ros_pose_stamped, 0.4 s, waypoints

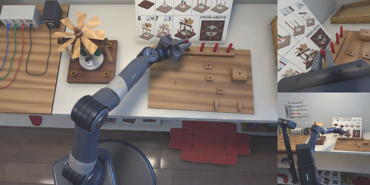R 444 -582 124, 29 -87 -40, -95 -31 0, 12. Base. Camera -93 -292 1156, 34 -3 -94, -27 -96 -7
pose: {position: {x: 0.4438, y: -0.5823, z: 0.1238}, orientation: {x: 0.680, y: -0.490, z: 0.441, w: 0.321}}
gripper: {position: 0.0124}
base: {forward: 0.0000, left: 0.0000, turn_left: 0.000}

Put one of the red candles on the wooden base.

pose: {position: {x: 0.3860, y: -0.4500, z: 0.1332}, orientation: {x: 0.675, y: -0.498, z: 0.439, w: 0.323}}
gripper: {position: 0.0077}
base: {forward: 0.0001, left: 0.0001, turn_left: 0.000}
